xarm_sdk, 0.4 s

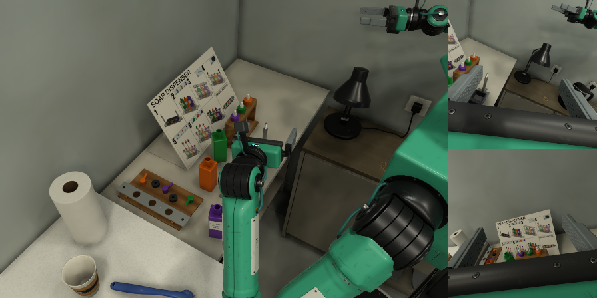R 499 -387 531, 89 46 -7, 43 -87 -22, 110. L 428 169 463, 34 -92 -19, -91 -37 19, 110. Base. Camera 50 748 1136, 46 -50 -74, -73 -68 1
right.set_servo_cartesian([499.5, -386.9, 530.8, -108.1, -76.8, -45.1])
right.set_gripper_position(850)
left.set_servo_cartesian([428.1, 168.7, 462.9, 134.6, -74.3, -23.6])
left.set_gripper_position(850)
base.move(0.0, 0.0, 0.0)

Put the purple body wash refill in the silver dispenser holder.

right.set_servo_cartesian([499.1, -386.9, 531.1, -107.8, -76.8, -45.4])
left.set_servo_cartesian([437.2, 122.0, 442.3, 161.6, -68.2, -56.1])
base.move(-0.2, -0.2, 0.0)
